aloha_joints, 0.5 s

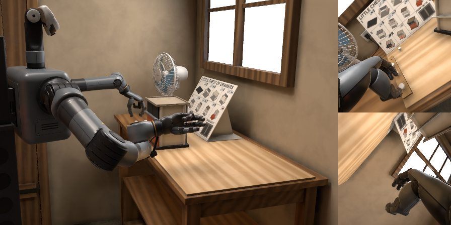R joints -1 73 -33 128 -52 -72 21, 518 -357 935, 52 -84 12, 83 53 15, 50, tips 17 14 124, 27 80 125, 6 80 125, -13 40 67. L joints 39 68 -33 91 71 -58 8, 667 367 825, -1 0 -100, -96 28 1, 34, tips 17 -21 123, 26 -72 124, 6 -71 124, -13 -40 67. Torso joints 513. Base. Camera -305 -1362 1262, 55 80 -21, 82 -57 1
[0.679, 1.186, -0.582, 1.581, 1.243, -1.020, 0.144, 0.35, 0.017, -0.021, 0.123, 0.026, -0.072, 0.124, 0.006, -0.071, 0.124, -0.013, -0.040, 0.067, -0.019, 1.274, -0.579, 2.238, -0.904, -1.260, 0.371, 0.52, 0.017, 0.014, 0.124, 0.027, 0.080, 0.125, 0.006, 0.080, 0.125, -0.013, 0.040, 0.067, 0.513, 0.000, 0.000, 0.000]

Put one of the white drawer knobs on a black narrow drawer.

[0.644, 1.174, -0.589, 1.581, 1.213, -0.977, 0.155, 0.33, 0.017, -0.023, 0.123, 0.026, -0.071, 0.124, 0.006, -0.071, 0.125, -0.013, -0.040, 0.067, -0.019, 1.274, -0.579, 2.238, -0.904, -1.260, 0.371, 0.52, 0.017, 0.014, 0.124, 0.027, 0.080, 0.125, 0.006, 0.080, 0.125, -0.013, 0.040, 0.067, 0.513, 0.000, 0.000, 0.000]
